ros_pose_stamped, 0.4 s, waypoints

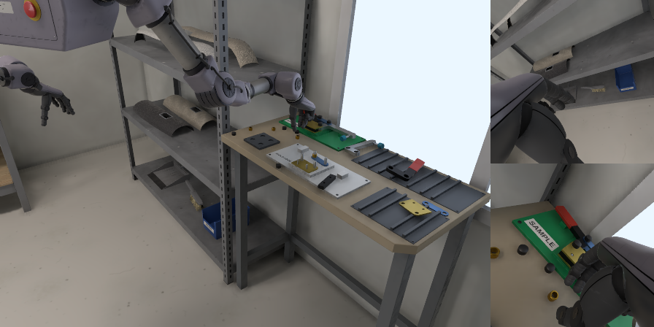R 587 -473 51, 0 0 -100, 97 -26 0, 28, tips 15 25 124, 22 69 125, 5 67 125, -11 40 66, -27 38 59. L 180 300 116, 0 0 -100, -100 0 0, 96, tips 15 12 123, 26 -105 124, 5 -106 125, -16 -106 122, -40 -102 103. Base. Camera -698 -819 628, 80 35 -49, 40 -92 0
right_pose: {position: {x: 0.5868, y: -0.4732, z: 0.0511}, orientation: {x: 0.794, y: 0.608, z: -0.001, w: 0.002}}
right_gripper: {position: 0.0277}
right_thumb: {thumb_x: 0.0152, thumb_y: 0.0253, thumb_z: 0.1241}
right_index: {index_x: 0.0224, index_y: 0.0688, index_z: 0.1253}
right_middle: {middle_x: 0.0050, middle_y: 0.0672, middle_z: 0.1253}
right_ring: {ring_x: -0.0113, ring_y: 0.0403, ring_z: 0.0658}
right_little: {little_x: -0.0271, little_y: 0.0378, little_z: 0.0591}
left_pose: {position: {x: 0.1798, y: 0.3000, z: 0.1157}, orientation: {x: 0.708, y: -0.707, z: -0.001, w: 0.000}}
left_gripper: {position: 0.0960}
left_thumb: {thumb_x: 0.0150, thumb_y: 0.0120, thumb_z: 0.1231}
left_index: {index_x: 0.0259, index_y: -0.1054, index_z: 0.1244}
left_middle: {middle_x: 0.0050, middle_y: -0.1062, middle_z: 0.1253}
left_ring: {ring_x: -0.0161, ring_y: -0.1063, ring_z: 0.1217}
left_little: {little_x: -0.0397, little_y: -0.1020, little_z: 0.1032}
base: {forward: 0.0000, left: 0.0000, turn_left: 0.000}

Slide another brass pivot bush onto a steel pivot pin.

right_pose: {position: {x: 0.6009, y: -0.4702, z: 0.0073}, orientation: {x: 0.797, y: 0.604, z: -0.001, w: 0.001}}
right_gripper: {position: 0.0241}
right_thumb: {thumb_x: 0.0152, thumb_y: 0.0274, thumb_z: 0.1240}
right_index: {index_x: 0.0224, index_y: 0.0665, index_z: 0.1252}
right_middle: {middle_x: 0.0050, middle_y: 0.0669, middle_z: 0.1251}
right_ring: {ring_x: -0.0113, ring_y: 0.0403, ring_z: 0.0657}
right_little: {little_x: -0.0271, little_y: 0.0377, little_z: 0.0591}
left_pose: {position: {x: 0.1799, y: 0.2999, z: 0.1157}, orientation: {x: 0.708, y: -0.707, z: -0.001, w: 0.000}}
